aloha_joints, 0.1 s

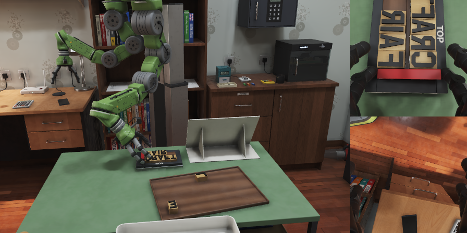R joints 39 -38 87 71 113 165 77, 360 -388 206, 10 8 -99, 99 -13 9, 126, tips 18 -74 147, 18 74 147, -18 74 147, -18 -74 147. L joints 30 -28 63 53 91 142 -27, 242 443 48, -57 28 -77, 44 90 0, 95, tips 18 56 147, 18 -56 147, -18 -53 148, -18 53 148. Torso joints 744. Base. Camera 708 1471 619, -48 -81 -35, -85 52 -2
[0.521, -0.486, 1.101, 0.931, 1.585, 2.470, -0.465, 0.76, 0.018, 0.056, 0.147, 0.018, -0.056, 0.147, -0.018, -0.053, 0.148, -0.018, 0.053, 0.148, 0.689, -0.660, 1.520, 1.234, 1.975, 2.874, 1.339, 1.00, 0.018, -0.074, 0.147, 0.018, 0.074, 0.147, -0.018, 0.074, 0.147, -0.018, -0.074, 0.147, 0.744, 0.000, 0.000, 0.000]

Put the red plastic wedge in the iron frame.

[0.520, -0.497, 1.118, 0.931, 1.572, 2.482, -0.478, 0.76, 0.018, 0.056, 0.147, 0.018, -0.056, 0.147, -0.018, -0.059, 0.147, -0.018, 0.056, 0.147, 0.689, -0.661, 1.521, 1.233, 1.974, 2.874, 1.339, 1.00, 0.018, -0.074, 0.147, 0.018, 0.074, 0.147, -0.018, 0.074, 0.147, -0.018, -0.074, 0.147, 0.744, 0.000, 0.000, 0.000]
